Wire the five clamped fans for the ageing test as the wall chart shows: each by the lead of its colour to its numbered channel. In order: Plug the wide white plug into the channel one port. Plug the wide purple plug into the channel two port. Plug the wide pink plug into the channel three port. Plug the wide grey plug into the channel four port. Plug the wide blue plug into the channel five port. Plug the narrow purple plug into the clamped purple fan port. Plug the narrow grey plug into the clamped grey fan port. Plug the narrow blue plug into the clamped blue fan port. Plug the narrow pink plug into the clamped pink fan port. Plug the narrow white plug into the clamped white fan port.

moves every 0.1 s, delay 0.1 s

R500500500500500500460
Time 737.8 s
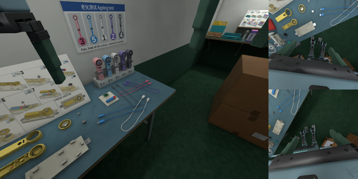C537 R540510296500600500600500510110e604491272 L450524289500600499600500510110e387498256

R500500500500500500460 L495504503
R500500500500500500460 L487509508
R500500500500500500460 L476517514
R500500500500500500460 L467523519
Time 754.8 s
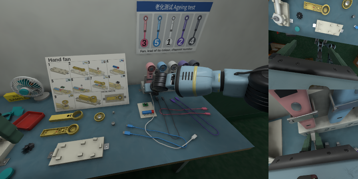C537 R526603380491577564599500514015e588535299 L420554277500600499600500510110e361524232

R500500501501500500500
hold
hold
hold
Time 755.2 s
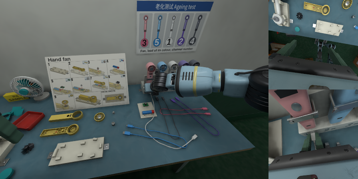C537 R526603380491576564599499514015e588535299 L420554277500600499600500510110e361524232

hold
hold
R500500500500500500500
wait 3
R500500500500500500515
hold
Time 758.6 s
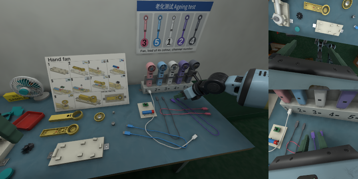C537 R565598362466579551583500555030e627533273 L420554277500600499600500510110e361523232

hold
R500502500
R497508501
R494515502
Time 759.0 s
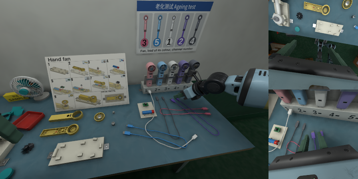C537 R564598362466579551583500556030e627533274 L420554277500600499600500510110e361523232

R494519502
R496521501e495504506
R499518501
R500513500
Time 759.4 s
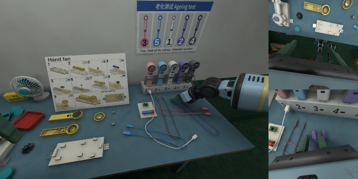C537 R562606363466579551583500556030e625536276 L420554277500600499600500510110e361523232

R500507500
hold
hold
hold
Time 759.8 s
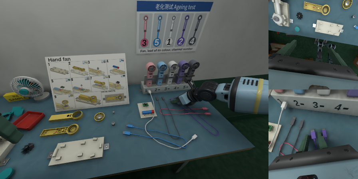C537 R562609363466579551583500556030e624537277 L420554277500600499600500510110e361524232

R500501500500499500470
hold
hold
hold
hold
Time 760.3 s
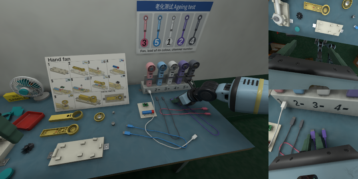C537 R562609363465579551583500556015e624537277 L420554277500600499600500510110e361524232

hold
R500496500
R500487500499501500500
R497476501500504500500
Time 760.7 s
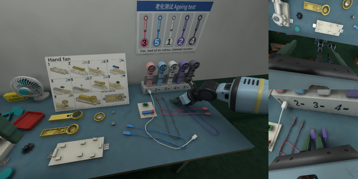C537 R562608363466579551583500556015e624537277 L420554277500600499600500510110e361523232

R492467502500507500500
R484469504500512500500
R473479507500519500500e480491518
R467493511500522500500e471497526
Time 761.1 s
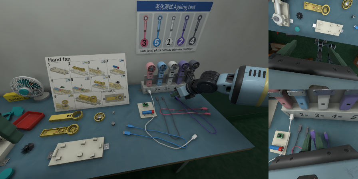C537 R557596364473579555590500544016e623532277 L420554277500600499600500510110e361523232

R467505514500522500500
R476513516500518501500
R487520516500510501500
R496517516501504500500
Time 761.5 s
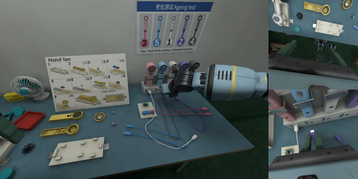C537 R545599370490579561599500517015e610532289 L420554277500600499600500510110e361524232

R498510515
R498504511
R499501505
hold
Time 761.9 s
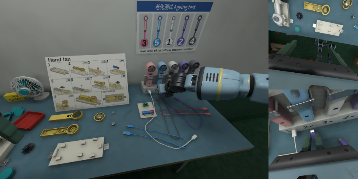C537 R544603376491578562599500515015e604536292 L420554277500600499600500510110e361524232

hold
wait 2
R501501501
hold
R501500500
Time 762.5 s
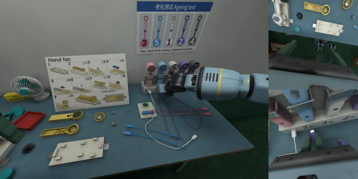C537 R545603376491578562599500515015e604536292 L420554277500600499600500510110e361524232

hold
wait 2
R499501502
R498502504
R497502505
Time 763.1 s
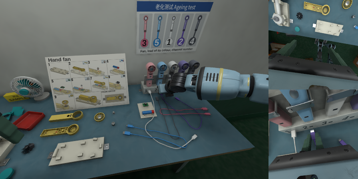C537 R545603376491578562599500515015e604536292 L420554277500600499600500510110e361524232

R498501505
R499500505
R499500505501500501500
R499500506
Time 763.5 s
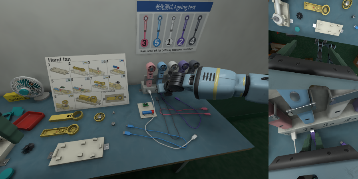C537 R544603378491578562599500515015e602537293 L420554277500600499600500510110e361524232

R499500506
R499500506
R499500508e494498503
R498500510
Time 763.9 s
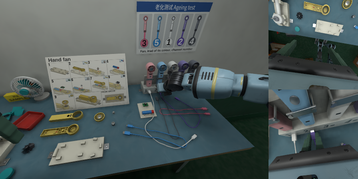C537 R544603380490578562599500515015e601537294 L420554277500600499600500510110e361524232

R498499512
R500499501501500500500
hold
hold
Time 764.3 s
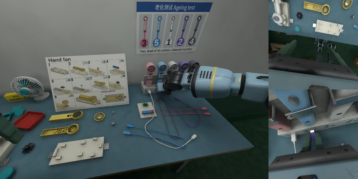C537 R543603380491579561599500515015e601537295 L420554277500600499600500510110e361524232

hold
hold
hold
hold
